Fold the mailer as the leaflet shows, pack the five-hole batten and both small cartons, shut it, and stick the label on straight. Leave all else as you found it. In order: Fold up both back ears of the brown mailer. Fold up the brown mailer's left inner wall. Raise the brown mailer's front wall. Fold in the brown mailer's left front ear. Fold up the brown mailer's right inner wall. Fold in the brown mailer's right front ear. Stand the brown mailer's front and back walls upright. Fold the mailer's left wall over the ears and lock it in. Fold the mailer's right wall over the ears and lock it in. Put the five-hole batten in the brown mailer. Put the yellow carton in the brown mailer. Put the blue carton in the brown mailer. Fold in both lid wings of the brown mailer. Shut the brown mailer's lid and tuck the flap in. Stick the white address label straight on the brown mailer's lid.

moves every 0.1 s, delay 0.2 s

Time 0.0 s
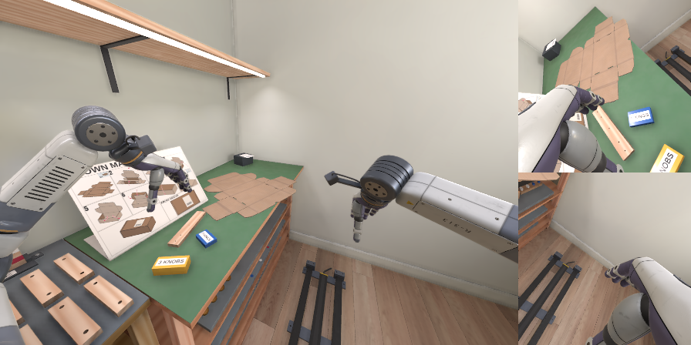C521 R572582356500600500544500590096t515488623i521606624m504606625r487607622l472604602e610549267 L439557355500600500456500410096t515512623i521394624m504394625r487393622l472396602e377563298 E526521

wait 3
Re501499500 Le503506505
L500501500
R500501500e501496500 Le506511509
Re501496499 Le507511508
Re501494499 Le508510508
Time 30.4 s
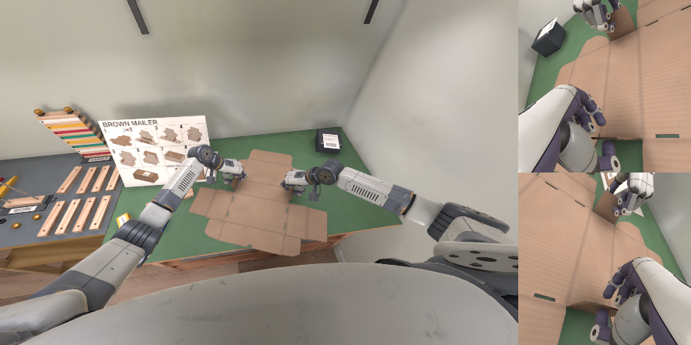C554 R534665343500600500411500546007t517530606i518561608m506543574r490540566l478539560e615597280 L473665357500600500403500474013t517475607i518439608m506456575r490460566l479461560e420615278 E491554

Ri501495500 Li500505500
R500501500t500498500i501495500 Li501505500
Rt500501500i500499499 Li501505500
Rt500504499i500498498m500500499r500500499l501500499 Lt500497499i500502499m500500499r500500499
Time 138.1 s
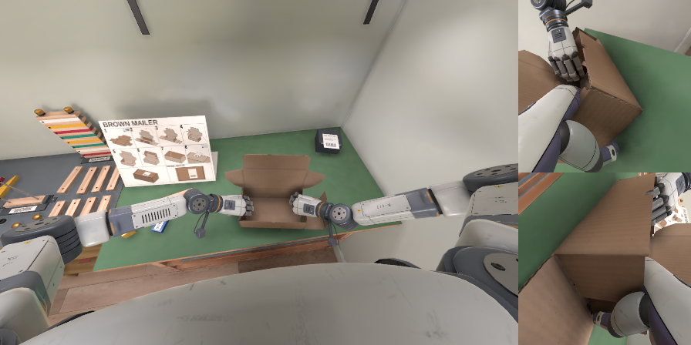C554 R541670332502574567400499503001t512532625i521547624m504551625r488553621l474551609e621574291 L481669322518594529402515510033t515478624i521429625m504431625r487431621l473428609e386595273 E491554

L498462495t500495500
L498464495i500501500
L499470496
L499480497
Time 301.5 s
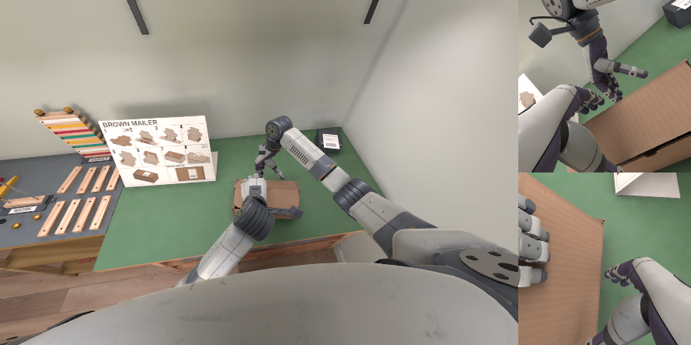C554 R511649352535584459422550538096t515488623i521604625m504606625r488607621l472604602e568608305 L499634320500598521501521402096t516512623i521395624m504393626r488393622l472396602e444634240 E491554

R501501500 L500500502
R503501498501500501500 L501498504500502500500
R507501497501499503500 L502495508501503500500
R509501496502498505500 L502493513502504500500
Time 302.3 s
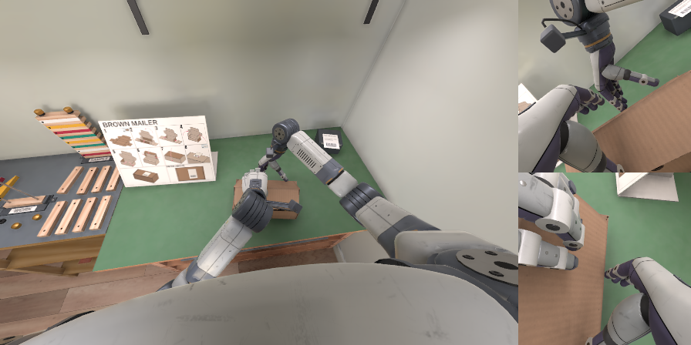C554 R514650350530587462418544537096t515488623i521604625m504606625r488607621l472604602e573610301 L501631326501597523496523403096t515512623i521395624m504393626r488393622l472396602e444633245 E491554

R500501499501499501500 L500508504501500500500
R500501499501499502500 L500510501502500500500
R501501499i500502499 L500510500
R501501500501500502500 L500511501502500500500
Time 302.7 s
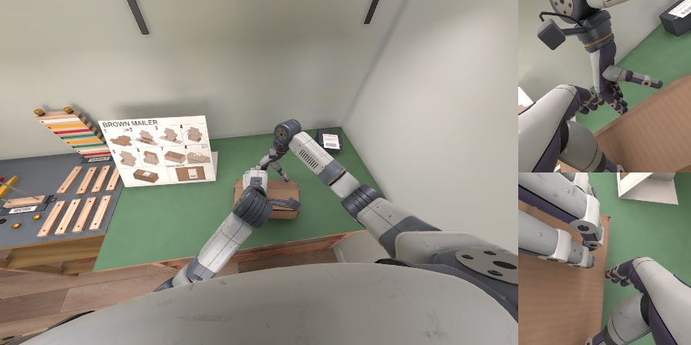C554 R515650350529588463417543536096t515488623i521605625m504606625r488607621l472604602e574611301 L501633328501597524495524403096t515513623i521395624m504393626r488393622l472396602e444633245 E491554

R501501500501500502500i501502499 L500511504502500500500
Ri501503499 L500510505502500500500e493500500
R501501500500500501500 L500509506502500499500
R500501500500500501500i501504499 L500509506502500499500t499497501
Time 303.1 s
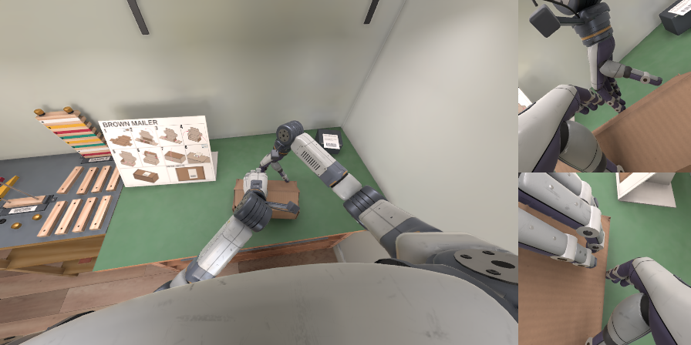C554 R515651350527589464416540537096t515488623i521604625m504606625r488607621l472604602e575611300 L501638329501596527495527404096t515514623i521395624m504393626r488393622l472396602e442633243 E491554

L500509507
R499500499500502500500 L500509506501500500500
R499500498500503499500 L500508506t500496501
R499500498500503499500 L500507504501500500500
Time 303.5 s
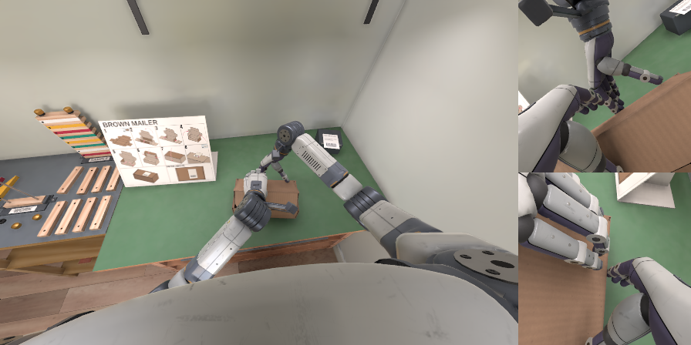C554 R515651350526590464416539537096t515488623i521608623m504606625r488607621l472604602e575611299 L501641331502596528496528404096t514514622i521395624m504393626r488393622l472396602e440633243 E491554

R500500499500502499500i502499501 L500504504
R500500499 L500503502t501496501
Ri502498501 Lt501495502
Lt501495502
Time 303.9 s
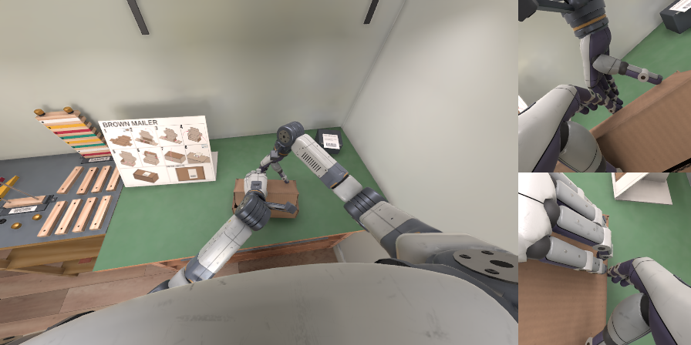C554 R515651350526590464418540541096t515488623i521608623m504606625r488607621l472604602e575612299 L501643333502596529495529404096t514513622i521395624m504393626r488393622l472396602e440633244 E491554

Ri502498501
hold
R499500499499502499500 Lt502495501
R498499499499504498500 L500501501
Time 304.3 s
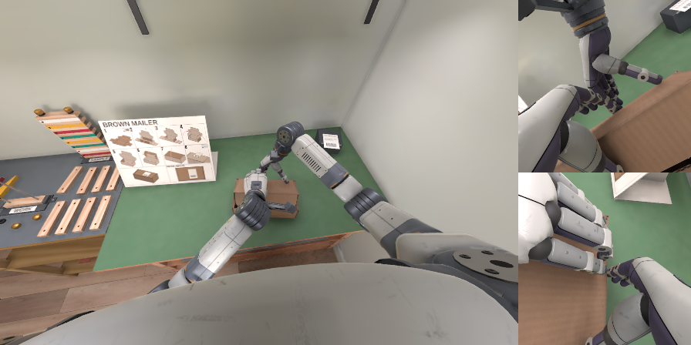C554 R515651350526590464418540541096t515488623i521607624m504606625r488607621l472604602e575612299 L501643333502596529496529404096t514513623i521395624m504393626r488393622l472396602e440633244 E491554

R497498498498508496500i501497501 L499501502t501495501
R495498498498511494500 L499501503
R494498497497514493500 L499502504501499500500
R494497497498515493500 L499503503
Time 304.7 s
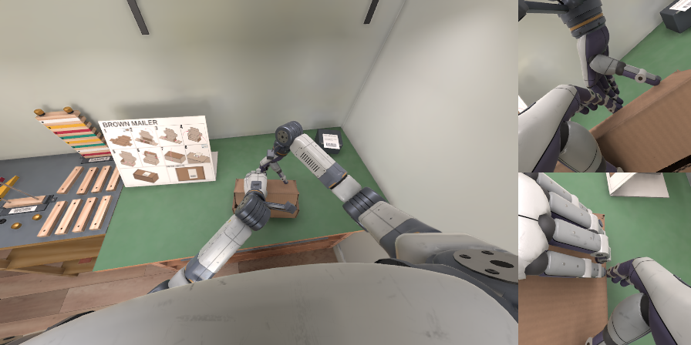C554 R514650349526588460423544546096t515488623i521606624m504606625r488607621l472604602e574612299 L501643333502596529496529404096t516512623i521395624m504393626r488393622l472396602e440633244 E491554

R495498496499516494500 L499504502t500496501
R496499495500516496500 L500506501501500500500
R497500495502513499500 L500507500502500500500
R499501495504508502500 L500508499502500500500
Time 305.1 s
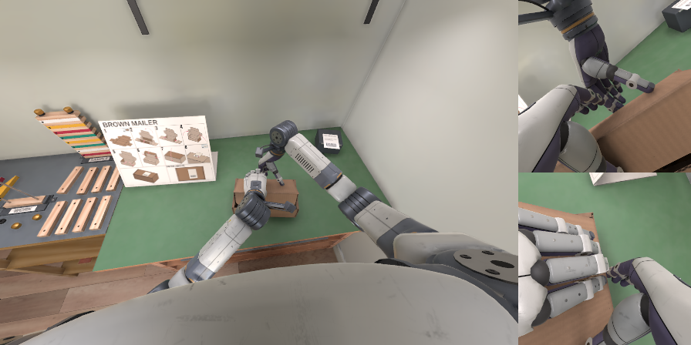C554 R512649348524585453439551560096t515488623i521606624m504606625r488607621l472604602e572612299 L500644334501596529496529405096t516511623i521395624m504393626r488393622l472396602e440633244 E491554

R501502496504504503500 L500506499502500500500
R502502497504501503500 L500505500502500500500t500496500
hold
hold
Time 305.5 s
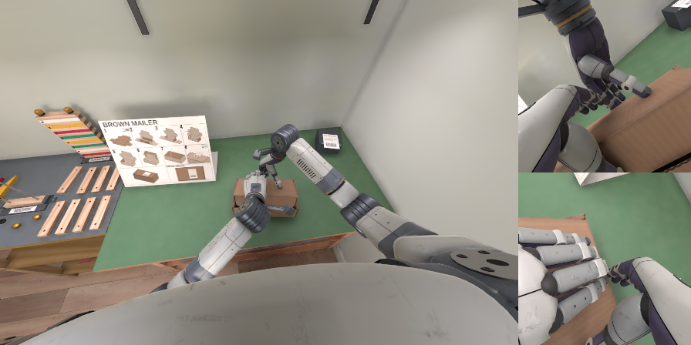C554 R511649346517587455445547569096t515488623i521606624m504606625r488607621l472604602e573615296 L500647333501595532496532405096t515512623i521395624m504393626r488393622l472396602e439633242 E491554

Lt500497501
Ri501497501
hold
Rt501500500
Ri501498500
Ri501497501
Ri501496501
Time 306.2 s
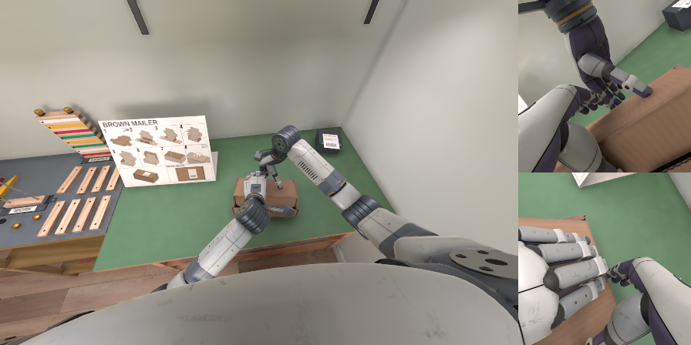C554 R511650346517588456444545570096t515487623i521606624m504606625r488607621l472604602e574615295 L500648334501595532496532405096t515511623i521395624m504393626r488393622l472396602e439634241 E491554

R500501499501499502500i501495501
R501502500502499503500i501494502 L500500500
R502503500504498504500i501493502 L500500500501500500500
R502503500505498505500i501492502 L500500499
R502503499505498505500t498504501i501493502 L500500499501500500500
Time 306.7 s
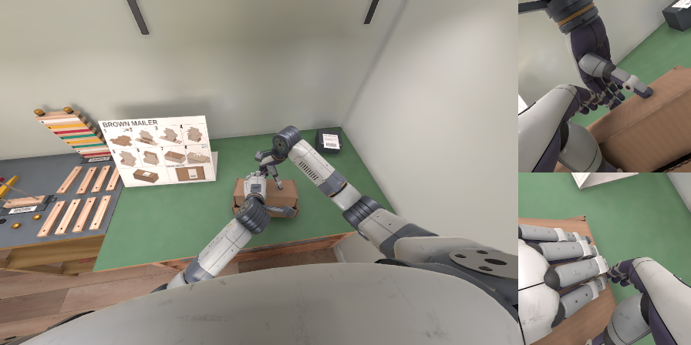C554 R511650346515589457443544570096t516486622i521604624m504606625r488607621l472604602e575616294 L500648333501595532496532405096t515511623i521395624m504393626r488393622l472396602e439634241 E491554

R502504499504498504500i500493502 L500500500501500500500
Rt496506502i500493502 Lt499497500
Rt496507502i501493502
R501503499501499501500
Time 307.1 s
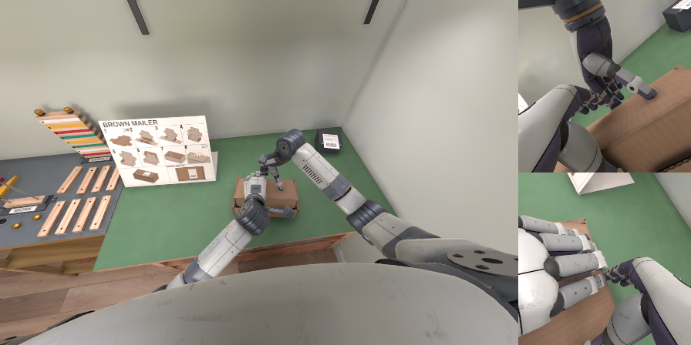C554 R512651347511592462440537571096t518484622i521600626m504606625r488607621l472604602e577617291 L500648333502594534496534406096t516511623i521395624m504393626r488393622l472396602e438634241 E491554

Rt495508502 Lt499496501
Rt495509502i501494501 Lt498497501
Ri501495501
Rt496509502
